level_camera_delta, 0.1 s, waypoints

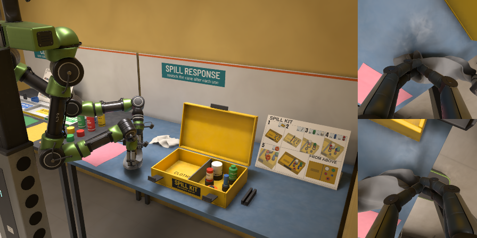R -241 815 1419, 0 100 0, -11 0 -99, 0, tips 0 3 142, 12 13 146, -12 16 145. L -227 796 1573, -1 100 0, 9 0 -100, 0, tips 0 8 144, 12 0 144, -12 -3 146. Base. Camera 1736, 0 38 93, 100 1 0

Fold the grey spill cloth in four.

R501456500500502500501t500512491i500487495m500488496 L501455501500501500500t500482491i500511494m500516492 B500499500
